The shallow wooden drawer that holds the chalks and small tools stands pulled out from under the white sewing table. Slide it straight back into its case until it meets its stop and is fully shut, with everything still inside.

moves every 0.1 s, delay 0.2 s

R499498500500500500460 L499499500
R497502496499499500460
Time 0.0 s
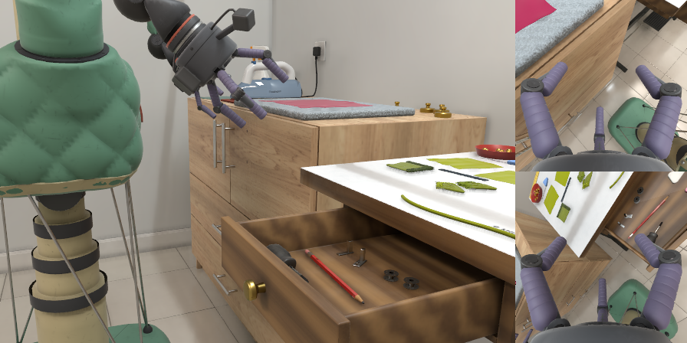C513 R500518426574567508498514401102e435392424 L477524556574560470491465407102e413405597

R493508491497496501460
R488518482494493502500
R482528473491489503460
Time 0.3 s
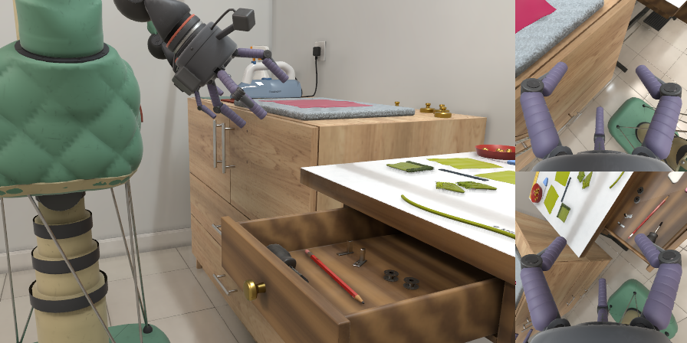C513 R500518426574567508498513401100e435393424 L477524556574560470491465407102e414405597

R478537465489486505460
R475544460487483505460 L499498500
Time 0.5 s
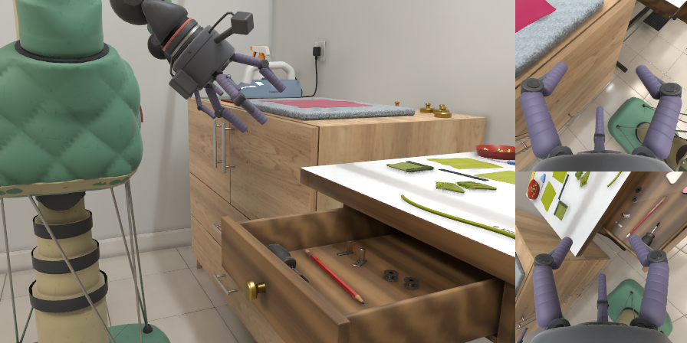C513 R498521423573568509502510401070e436395421 L477524556574560470491465407102e414405597

R474547458486482506460
R474549457486482506460
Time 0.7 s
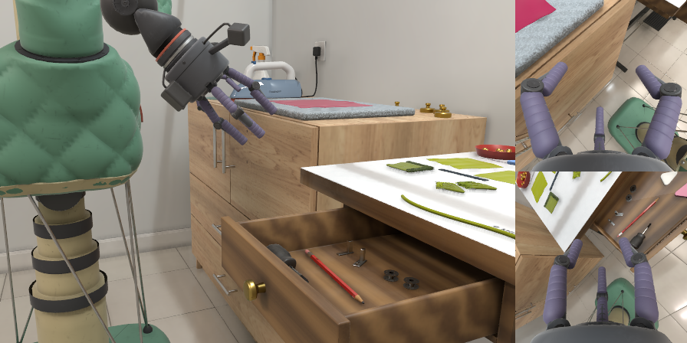C513 R495527417570570510510504401062e438400416 L477524556574560470491465407102e414405597

R475550458485482506460
R476551458485482506465
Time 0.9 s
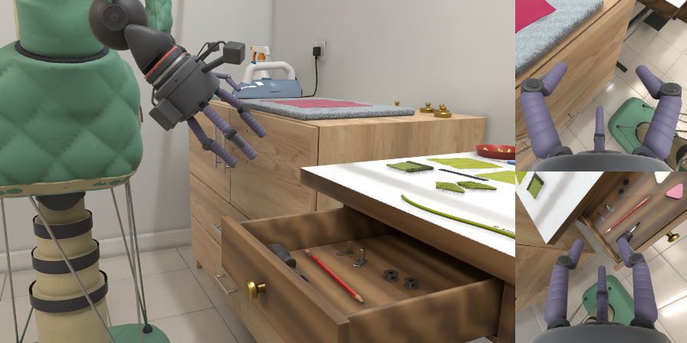C513 R491535411567573512520497402043e438406410 L477524556574560470491465407102e413405597

R478552458485482506500
R481553458485482506500
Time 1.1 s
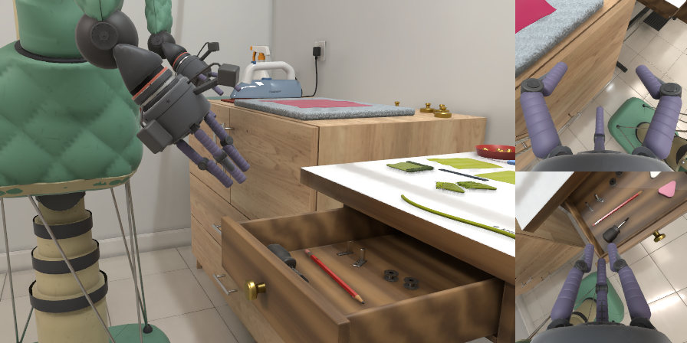C513 R488543404564576513530490405013e439412405 L477524556574560470491465407102e413405597

R487551461486484506500
R494546465487485505500
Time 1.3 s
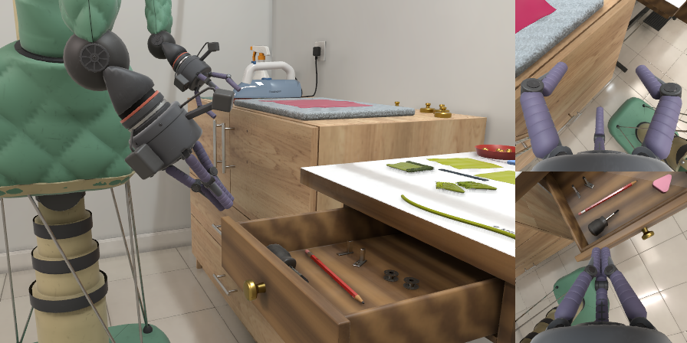C513 R484552397560579513540484410002e439419400 L477524556574560470491465407102e413405597

R501536473489488504500
R507525482492491503500
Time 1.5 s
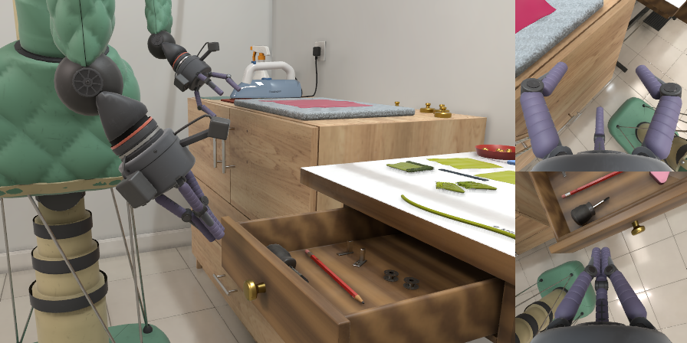C513 R482560391556582512549479415002e440426397 L477524556574560470491465407102e413405597

R508514490494494502500
hold
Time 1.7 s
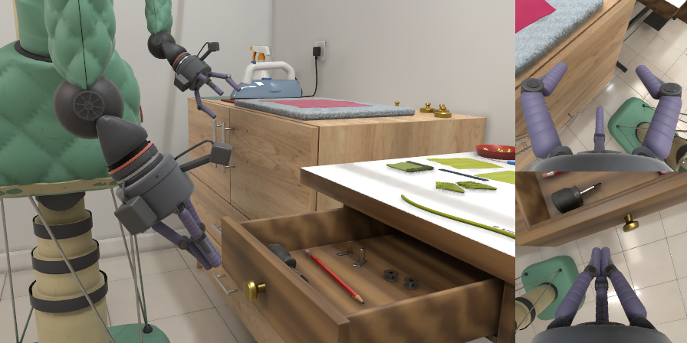C513 R483566387554583511555475420002e441431395 L477524556574560470491465407102e413405597

hold
hold
